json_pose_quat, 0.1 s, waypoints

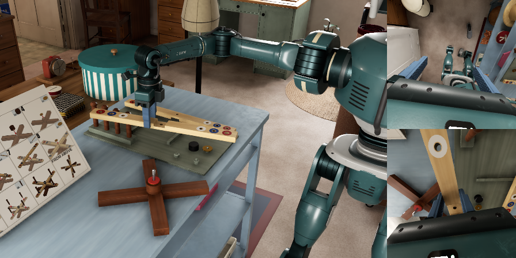R 335 -615 1002, 0 0 -100, -95 -31 0, 35. L 315 157 1265, 0 0 -100, 0 -100 0, 110. Base. Camera 1158 112 1604, -72 -49 -50, -57 82 2
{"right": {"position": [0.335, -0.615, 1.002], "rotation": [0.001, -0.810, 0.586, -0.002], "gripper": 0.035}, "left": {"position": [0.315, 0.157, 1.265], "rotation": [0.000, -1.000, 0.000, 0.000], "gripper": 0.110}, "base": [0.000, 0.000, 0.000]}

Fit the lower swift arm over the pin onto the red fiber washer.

{"right": {"position": [0.417, -0.564, 0.998], "rotation": [0.002, -0.836, 0.549, -0.002], "gripper": 0.000}, "left": {"position": [0.316, 0.157, 1.264]}}
